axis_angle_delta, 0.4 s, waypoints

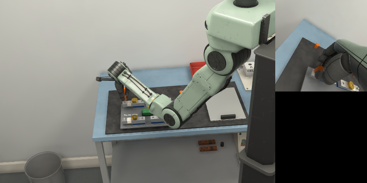R 712 -71 99, 1 1 -100, 57 -82 0, 11, tips 20 41 148, 31 70 150, 7 72 150, -14 51 68. Base. Camera -502 911 1222, 61 -54 -58, -70 -71 -8

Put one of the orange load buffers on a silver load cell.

position: -0.1 0.1 -1.2; rotation: 0.40 -0.91 -0.12 0.2; gripper: 0.0; thumb: 0.2 2.2 -0.8; index: -0.2 -1.1 -0.4; middle: 0.0 -1.2 -0.5; ring: 0.0 -0.1 0.0
base: 0.0 0.0 0.0
